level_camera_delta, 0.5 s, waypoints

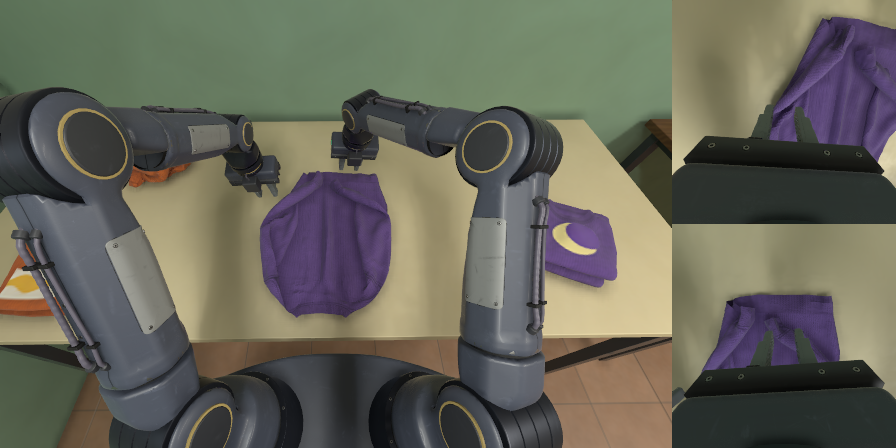R 36 567 601, -9 95 31, 100 8 3, 30. L -176 569 507, 10 97 22, 100 -10 -1, 30. Base. Head 0 54. Camera 680, 0 81 58, 100 0 0

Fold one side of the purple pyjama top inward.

R442496477507504491500 L470512353498498511500 B500500500
